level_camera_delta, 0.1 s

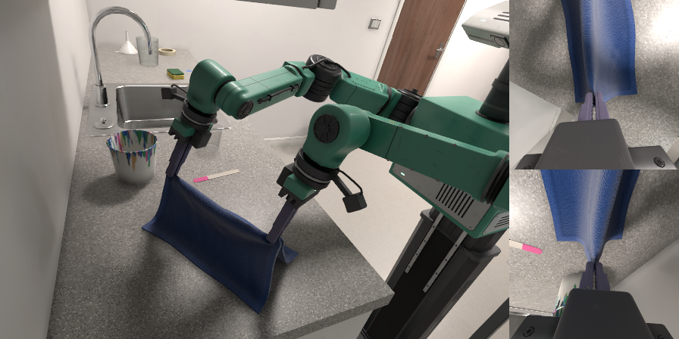R -138 390 568, -35 94 3, -54 -18 -82, 3. L 87 389 395, -25 97 0, 60 15 78, 4. Camera 507, 7 54 84, 99 -12 0

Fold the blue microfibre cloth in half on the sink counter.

R520472521488521491499 L489473485489518497498
